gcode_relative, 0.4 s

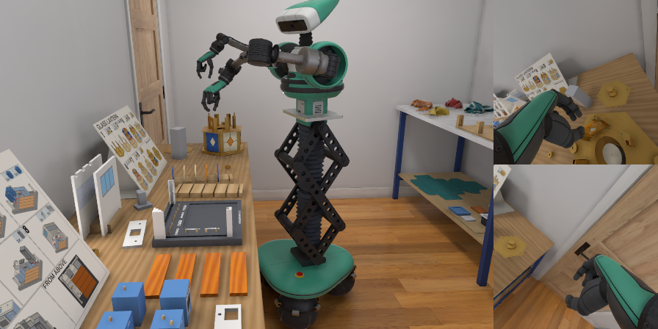R 399 -451 339, 0 0 -100, 99 -15 0, 19, tips 15 24 124, 15 71 125, 6 43 74, -10 40 66, -22 39 59. L 443 -108 214, 5 0 -100, -98 -17 -5, 17, tips 15 -31 124, 23 -63 125, 7 -63 125, -10 -40 66, -21 -39 60. Base. Camera 822 1744 513, -27 -92 -30, -96 29 -2

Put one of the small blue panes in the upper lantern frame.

T1 G91 G1 X0.0 Y0.0 Z0.0 A0.0 B0.0 C0.0 S18.6
T2 G91 G1 X14.7 Y75.0 Z26.6 A-0.2 B0.3 C-3.1 S17.5
